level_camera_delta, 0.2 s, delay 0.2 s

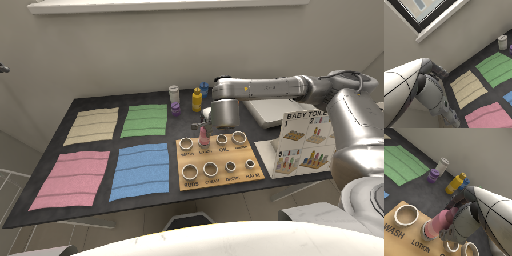R 63 496 376, 0 100 0, -14 0 99, 41, tips 14 21 134, 26 78 135, 7 77 135, -11 47 60. L -511 201 301, 0 100 0, 14 0 -99, 104, tips 9 10 133, 25 -112 135, 7 -113 135, -11 -113 131. Base. Head -8 52. Camera 628, 0 79 61, 100 0 0

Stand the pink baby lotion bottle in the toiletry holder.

R500510500500500500485t501522495i499489498m500491498r500499500 L500500500500500500500
